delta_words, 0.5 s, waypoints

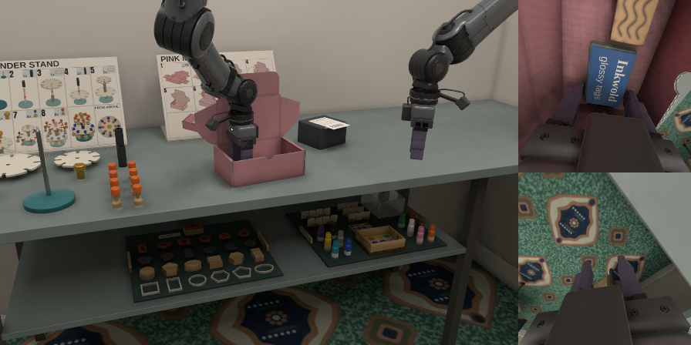R 389 400 1127, 0 100 0, 26 0 97, 40. L -46 488 1248, 0 100 0, 41 0 -91, 65. Base. Camera 522, 0 38 93, 100 -1 0

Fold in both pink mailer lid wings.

R left 51 up 12 away 59 ccw 5 open 10 L left 2 up 72 near 4 tipaway 0 B500500500
